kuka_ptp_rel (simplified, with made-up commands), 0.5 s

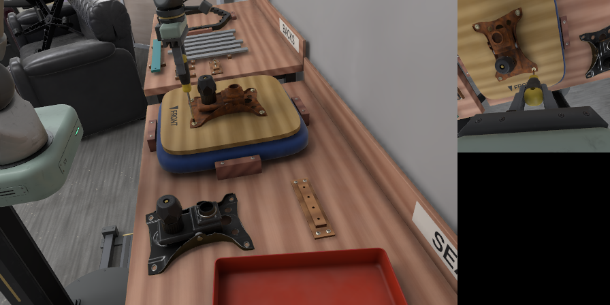R joints 16 23 44 116 -21 49 -129, 448 160 259, 0 0 -100, -18 -98 0, 31. Torso joints 559. Base. Camera 492 -770 624, 4 81 -58, 99 -13 -11

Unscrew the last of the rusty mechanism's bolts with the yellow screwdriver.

PTP_REL {A1 4.96, A2 2.10, A3 6.30, A4 0.07, A5 -3.95, A6 1.21, A7 -24.56}
GRIP(21.4)
